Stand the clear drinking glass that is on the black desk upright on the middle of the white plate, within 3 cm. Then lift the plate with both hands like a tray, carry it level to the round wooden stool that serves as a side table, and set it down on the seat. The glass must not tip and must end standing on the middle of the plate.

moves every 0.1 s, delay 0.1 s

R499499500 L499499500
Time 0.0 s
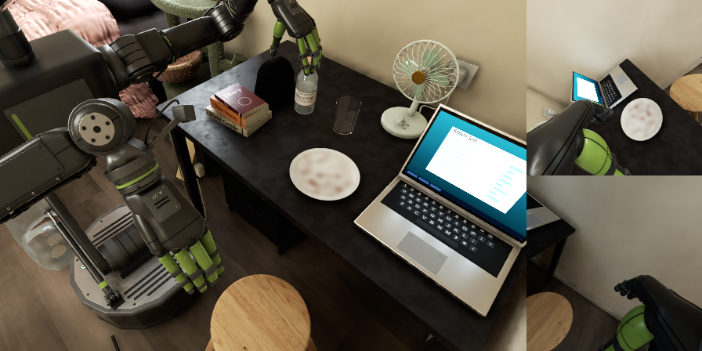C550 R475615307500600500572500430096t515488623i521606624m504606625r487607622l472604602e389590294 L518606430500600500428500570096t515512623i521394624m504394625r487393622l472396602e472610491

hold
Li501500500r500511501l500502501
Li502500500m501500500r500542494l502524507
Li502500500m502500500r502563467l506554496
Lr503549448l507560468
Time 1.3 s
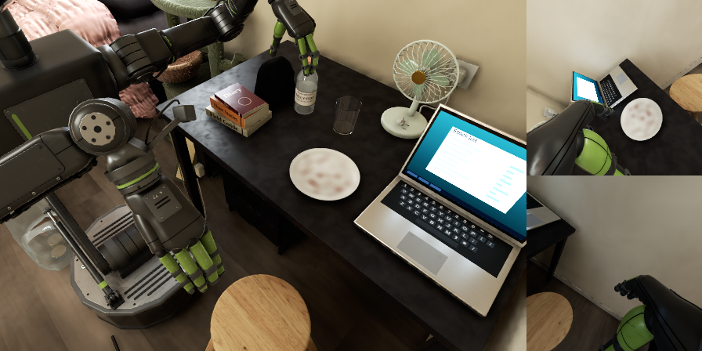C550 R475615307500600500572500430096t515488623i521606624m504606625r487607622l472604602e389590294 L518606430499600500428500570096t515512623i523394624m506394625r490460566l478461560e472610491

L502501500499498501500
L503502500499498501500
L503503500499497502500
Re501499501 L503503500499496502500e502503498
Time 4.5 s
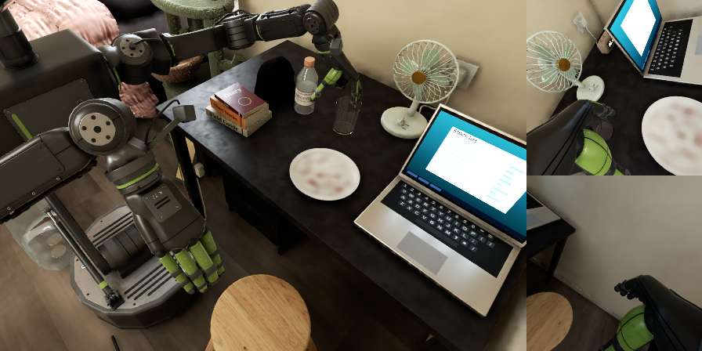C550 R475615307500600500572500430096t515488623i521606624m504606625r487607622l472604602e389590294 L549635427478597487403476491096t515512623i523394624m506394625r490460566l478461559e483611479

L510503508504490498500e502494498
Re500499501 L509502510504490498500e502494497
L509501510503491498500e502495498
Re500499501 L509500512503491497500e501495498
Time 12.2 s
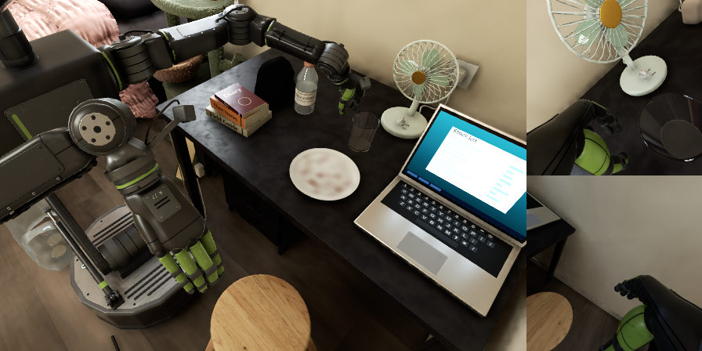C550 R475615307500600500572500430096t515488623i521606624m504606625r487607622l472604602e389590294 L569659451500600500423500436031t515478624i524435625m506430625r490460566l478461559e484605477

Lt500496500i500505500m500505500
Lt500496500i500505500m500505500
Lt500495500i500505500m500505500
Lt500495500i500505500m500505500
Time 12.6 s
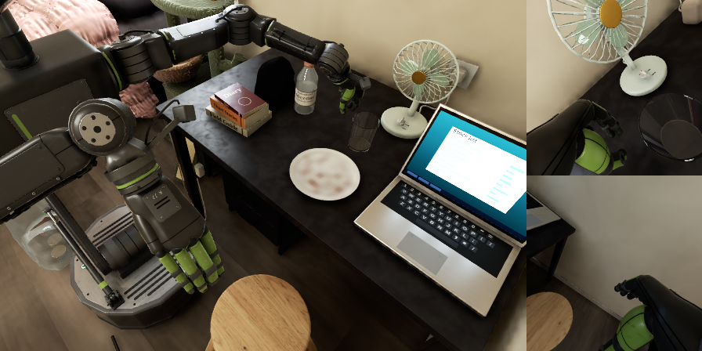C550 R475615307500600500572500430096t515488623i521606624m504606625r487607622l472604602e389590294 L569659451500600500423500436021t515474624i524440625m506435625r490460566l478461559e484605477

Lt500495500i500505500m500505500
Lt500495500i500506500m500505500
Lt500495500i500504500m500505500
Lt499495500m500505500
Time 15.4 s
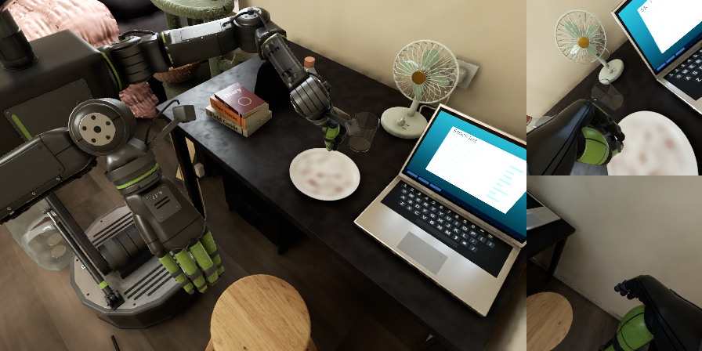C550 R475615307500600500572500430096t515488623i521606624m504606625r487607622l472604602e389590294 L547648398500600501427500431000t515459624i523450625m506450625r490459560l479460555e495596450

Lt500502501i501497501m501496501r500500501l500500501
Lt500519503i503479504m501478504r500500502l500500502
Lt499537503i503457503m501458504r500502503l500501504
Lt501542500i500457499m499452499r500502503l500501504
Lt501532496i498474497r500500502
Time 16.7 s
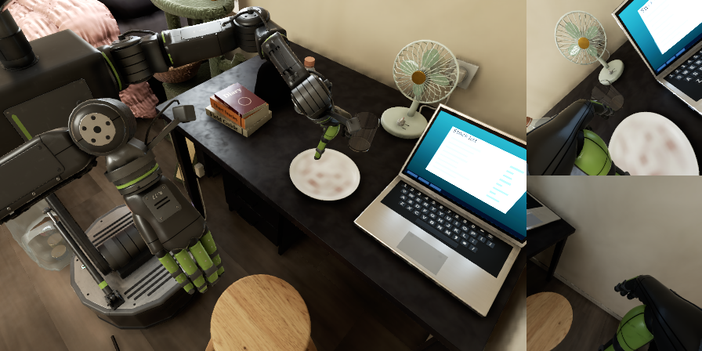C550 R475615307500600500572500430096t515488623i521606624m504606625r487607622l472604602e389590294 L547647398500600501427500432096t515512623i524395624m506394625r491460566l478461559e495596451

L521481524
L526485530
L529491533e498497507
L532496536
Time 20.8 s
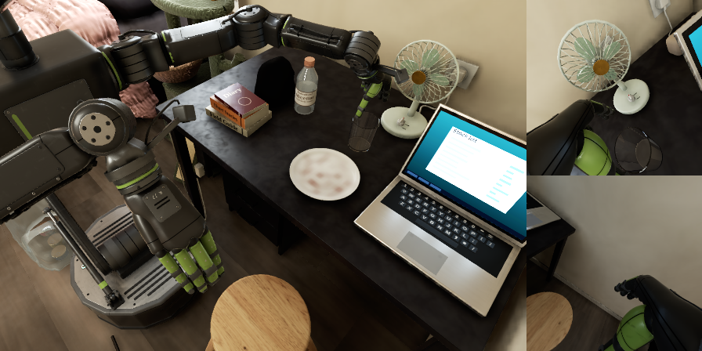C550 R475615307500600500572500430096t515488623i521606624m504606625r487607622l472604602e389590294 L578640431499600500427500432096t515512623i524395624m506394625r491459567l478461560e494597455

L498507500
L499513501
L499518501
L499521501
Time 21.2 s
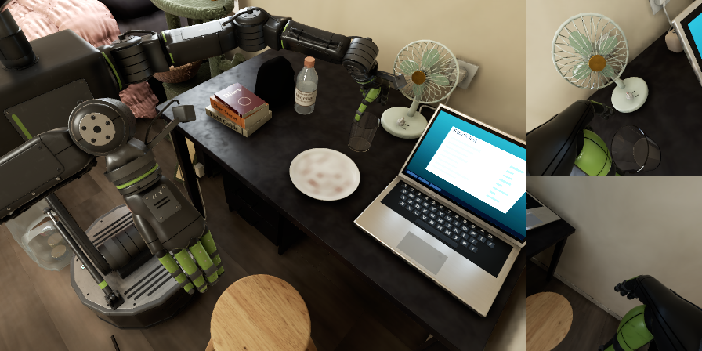C550 R475615307500600500572500430096t515488623i521606624m504606625r487607622l472604602e389590294 L578645431499600500427500432096t515512623i524395624m506394625r491459567l478461560e494598455

L498521501500499499500
L498519500e501505499
L498517500e501503498
L499512500
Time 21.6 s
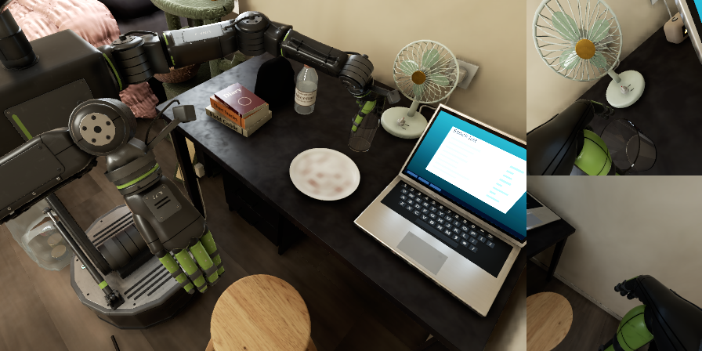C550 R475615307500600500572500430096t515488623i521606624m504606625r487607622l472604602e389590294 L578655431500600500428500431096t515512623i524395624m506394625r491459567l478461560e494601456

L499508500
L499503500
hold
L498498500
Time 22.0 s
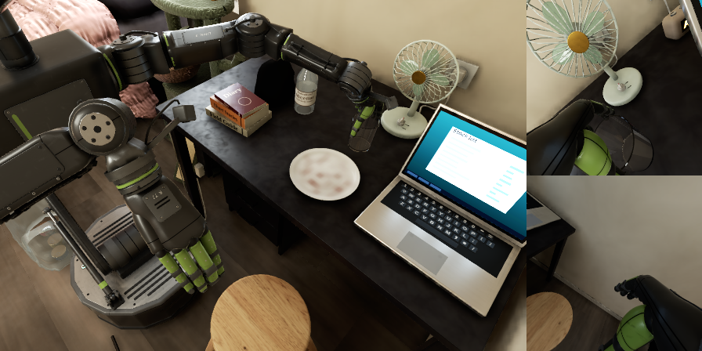C550 R475615307500600500572500430096t515488623i521606624m504606625r487607622l472604602e389590294 L578658431500600500428500431096t515512623i524395624m506394625r491459567l478461560e494602455

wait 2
Lt500489502i500508501m500506500
hold
Lt500496501i500506500m500506500
Li500505500m500506500
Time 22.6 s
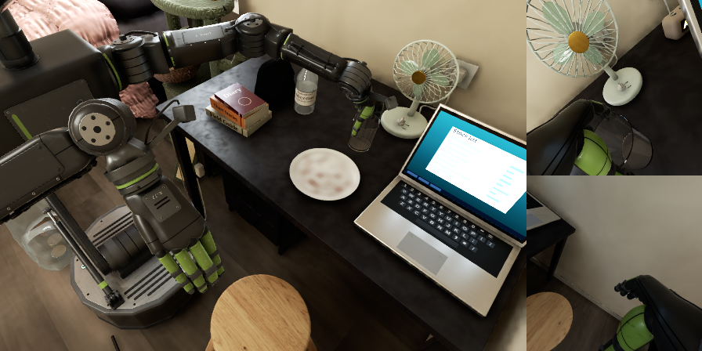C550 R475615307500600500572500430096t515488623i521606624m504606625r487607622l472604602e389590294 L578658431500600500428500431088t515504624i523402625m506399625r491459567l478461560e494602455

Li500505500m500506500
Li500506500m500506500
Li500505500m500505500
Li500505500m500505500
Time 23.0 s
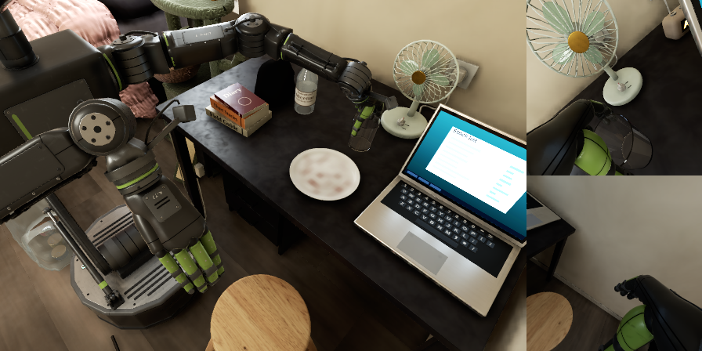C550 R475615307500600500572500430096t515488623i521606624m504606625r487607622l472604602e389590294 L578658431500600500428500431084t515506624i523409625m506406625r491459567l478461560e494602455

Li500505500m500505500
Li500501500m500505500
Lm500505500
Lm500505500
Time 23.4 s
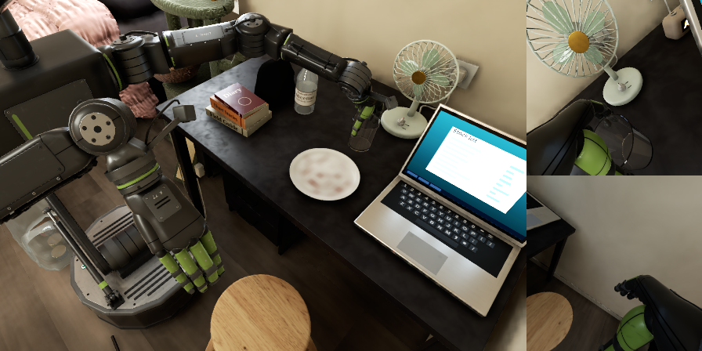C550 R475615307500600500572500430096t515488623i521606624m504606625r487607622l472604602e389590294 L578658431500600500428500431080t515507624i523412625m506413625r491459567l478461560e494602455

Lt500495501i500503500m500501500
Lt500485502i500507500m500504499r499500497l501500498
Lt500477502i500510500m500508499
Lt500477502i499512500m500511499r500500497l501500497
L499497500t500480500i499514499m500513498r500500497
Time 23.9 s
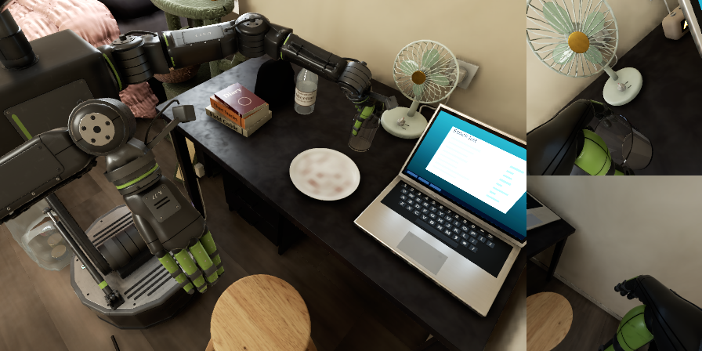C550 R475615307500600500572500430096t515488623i521606624m504606625r487607622l472604602e389590294 L578658431500600500428500431072t515500625i524412625m506413625r490460564l479461558e494602455

L499493501t501482501m500514498r500500497l501500497
L499486500r500500497
L498477499t501482501r500500497l500500498
L495474495l500500498
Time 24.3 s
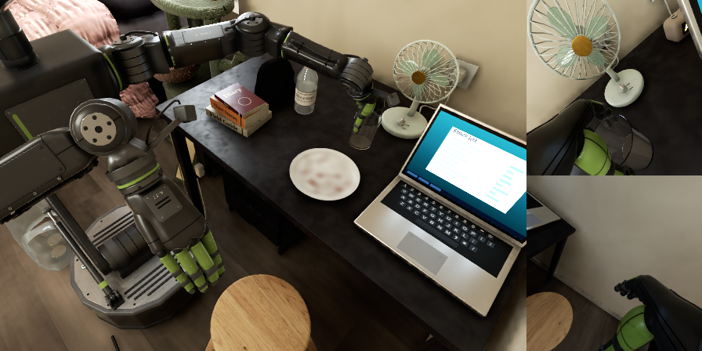C550 R475615307500600500572500430096t515488623i521606624m504606625r487607622l472604602e389590294 L578655431500600500428500431071t515499625i524413625m506414625r490460560l479461554e494601456

L490476491r500499497l500499498
L483482483
L475490475
L470495469r500499499l500499499e500495499
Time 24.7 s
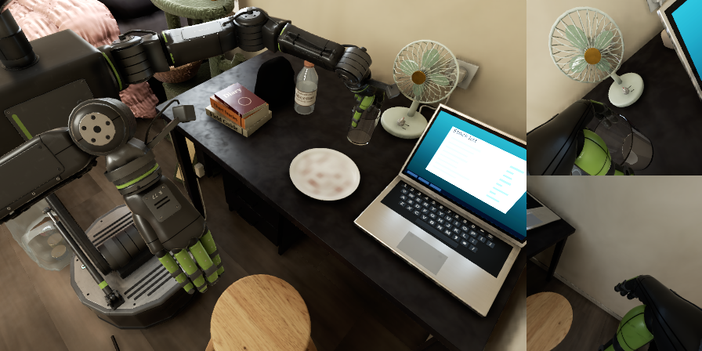C550 R475615307500600500572500430096t515488623i521606624m504606625r487607622l472604602e389590294 L573647426500600500428500431071t515499625i524413625m506414625r490459557l479460552e493599457

L468498467e500494497
L467499466
L467500466500500501500r499499499l500499499
L468499467
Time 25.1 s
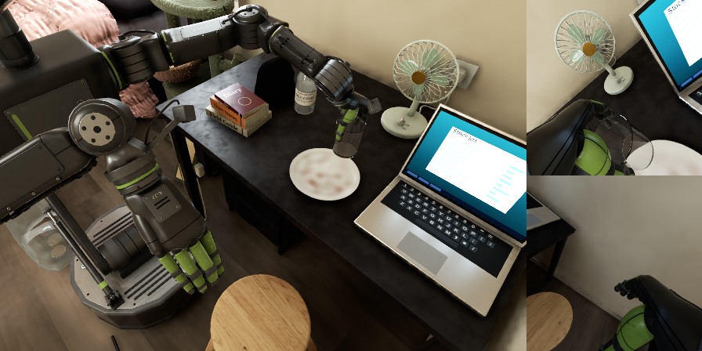C550 R475615307500600500572500430096t515488623i521606624m504606625r487607622l472604602e389590294 L559647411501600501428501431071t516499625i524413625m506414625r490458557l479459551e493597456

L470499470
L476499476
L483499483
L490498490
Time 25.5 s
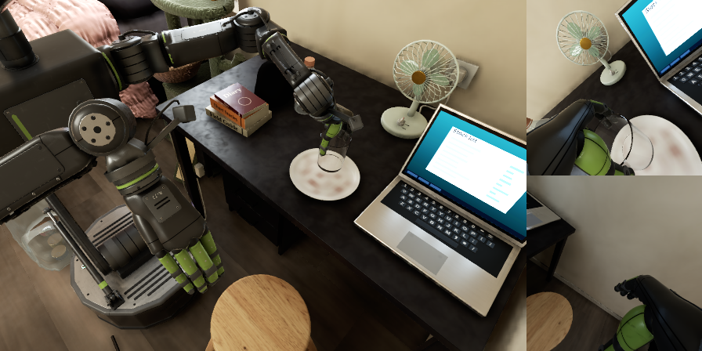C550 R475615307500600500572500430096t515488623i521606624m504606625r487607622l472604602e389590294 L548647399500600501428501431071t516499625i524413625m506414625r490458556l478458551e495597451

hold
hold
hold
L498501500
L498505500e500498499
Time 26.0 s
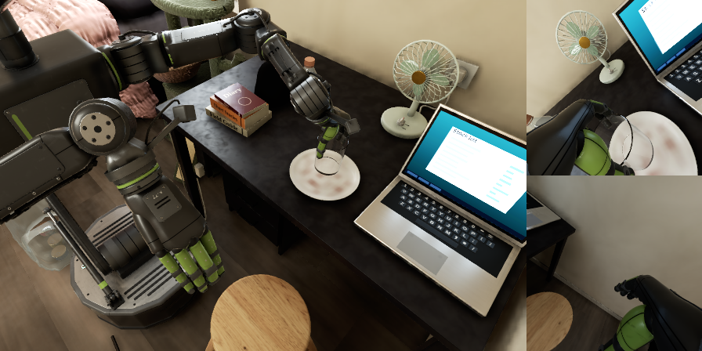C550 R475615307500600500572500430096t515488623i521606624m504606625r487607622l472604602e389590294 L546647398500600501428501431071t516499625i524413625m506414625r490458556l478458551e495597450

L499510500
L499513500
L498514501
L498512501
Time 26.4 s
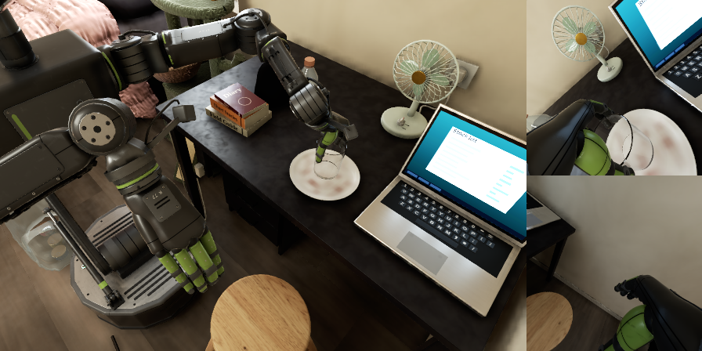C550 R475615307500600500572500430096t515488623i521606624m504606625r487607622l472604602e389590294 L546652398500600501428500431071t516499625i524413625m506414625r490458556l478458551e495597450

L498509500
L499506500
L499503500
L499504500
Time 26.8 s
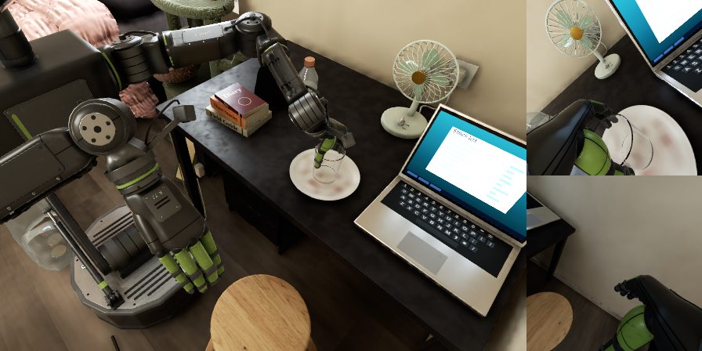C550 R475615307500600500572500430096t515488623i521606624m504606625r487607622l472604602e389590294 L546657398500600501428501431071t516500625i524413625m506414625r490458556l478458551e495599450

hold
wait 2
L498503501
Lt501485501i498511500m500510499
L498501501t500494501i499504500m500504500
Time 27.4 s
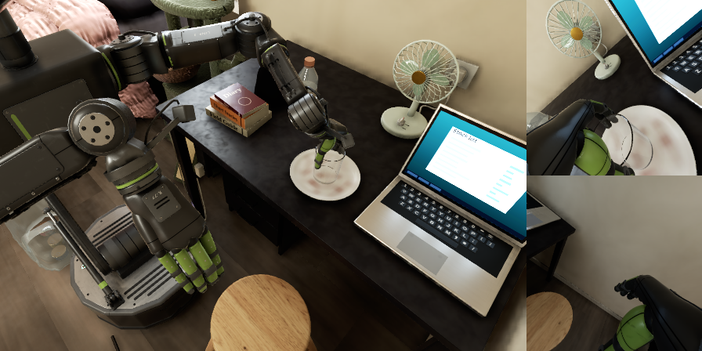C550 R475615307500600500572500430096t515488623i521606624m504606625r487607622l472604602e389590294 L546657398501600501428501431071t515500625i524413625m506414625r490458556l478458551e495599449

L499498501t500501500i500499500m500499500
L499497500t500503500i500497500m500497500
Lt500504500i500496500m500496500
L498497500t500510498i500486500m500482499r500502503l500501501
L498496500t500510498i500489501m500485500r500502506l501502505
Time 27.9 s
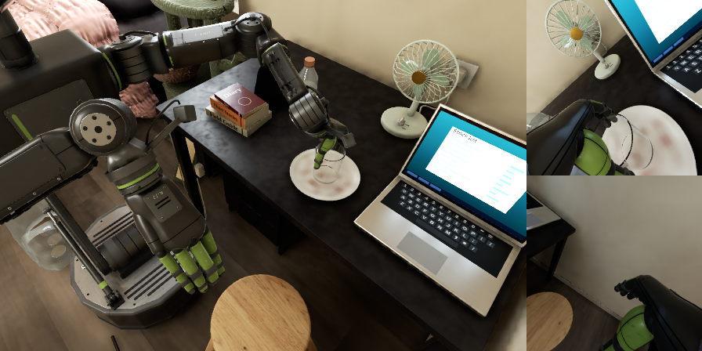C550 R475615307500600500572500430096t515488623i521606624m504606625r487607622l472604602e389590294 L546657398500600501428501431079t515504624i524410625m506411625r490458556l478458551e495599449

L499493500t500509497r500502506l500501504
L499489500t500501500i500498500m500499500r500500503l501501506
L499482500t500496502r500500502
L499476500r500500502l501501503
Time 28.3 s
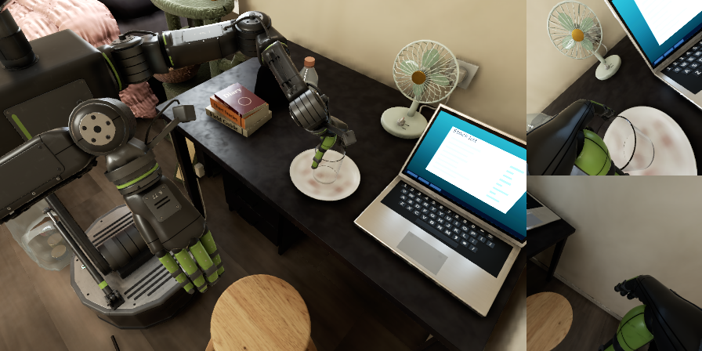C550 R475615307500600500572500430096t515488623i521606624m504606625r487607622l472604602e389590294 L546654398500600501428500431096t516515622i524398626m506396625r490460562l478460556e495598450

L499473500t500497501r500500502l500500502
L499473500r500500502
L499479500r500500502
L499485499e499492498
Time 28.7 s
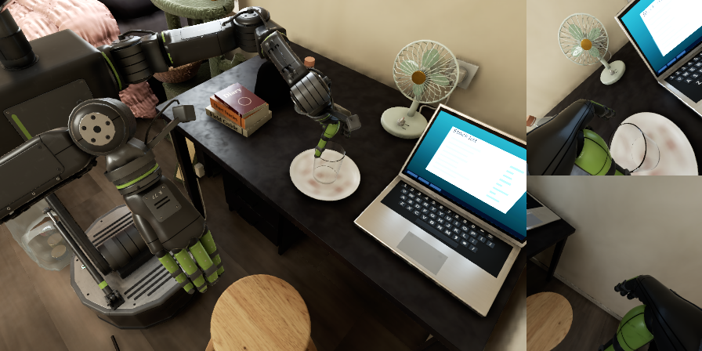C550 R475615307500600500572500430096t515488623i521606624m504606625r487607622l472604602e389590294 L546645398500600501428500431096t516510624i524398626m506397625r490460564l479461559e495595450

L498492500
hold
L499499500
hold
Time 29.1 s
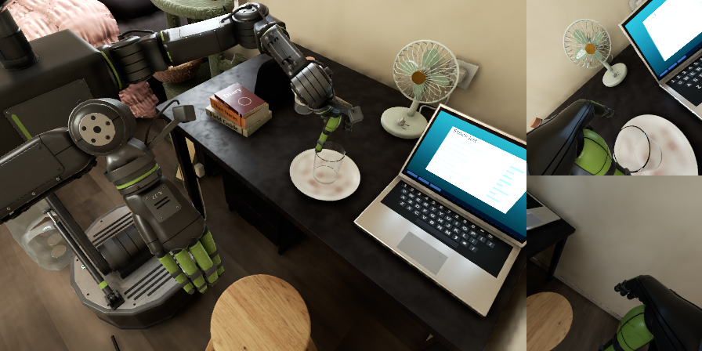C550 R475615307500600500572500430096t515488623i521606624m504606625r487607622l472604602e389590294 L546640398500600501428500431096t516510624i524398626m506397625r490460566l478461560e494593450

hold
Rr500499500
Ri501500500m501500500r500482501l500495503
Ri502500500r501452490l503467506
Ri502500500m502500500r502439461l507440489
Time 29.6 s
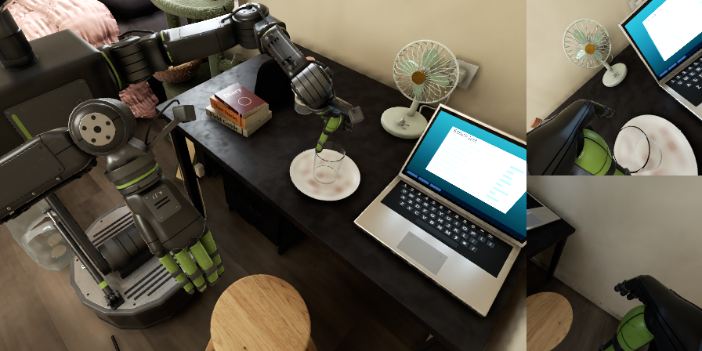C550 R475615307500600500572500430096t515488623i521606624m504606625r487601622l472603603e389590294 L546640398500600501428501431096t516510624i524398626m506397625r490460566l478461560e494593450

Rr502459450l507445459
Rr501485464l502473455
Rr501498482l501496471
Rl500501491
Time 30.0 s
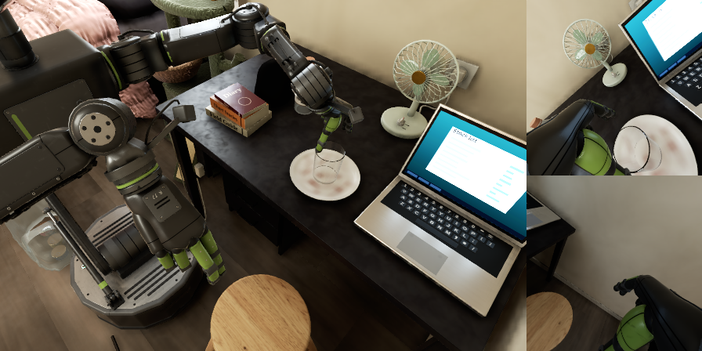C550 R475615307500600500572500430096t515488623i523606624m506606625r490541574l479538570e389590294 L546640398500600501428501431096t516510624i524398626m506397625r490460566l478461560e494593450

Rt500504501i500494501m500495500r500500495l501501497 Lt499494501i500502500m500505500
R501500504500498498500t500512501i500485501m500488500 L500498502499500501500t499486501i500510500m500512500
R504501509500496497500t500512501i500486501m500488500 L501497503498500501500m500512500
R508502517499492494500t500513500i501489500m500488500 L503496505496500502500t500490499i500506498m501512500
